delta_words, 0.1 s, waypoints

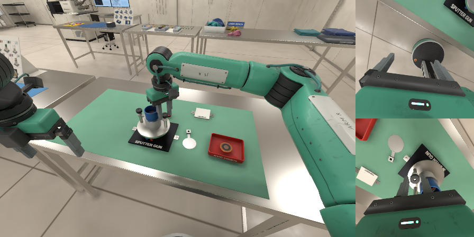R -51 367 427, 1 100 -1, -81 0 -59, 32. L -307 296 199, 0 100 0, 100 0 3, 110. Camera 503, 0 68 74, 100 0 0

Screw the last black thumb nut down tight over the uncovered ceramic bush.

R left 1 tipaway 0 close 32 L right 0 tipaway 0
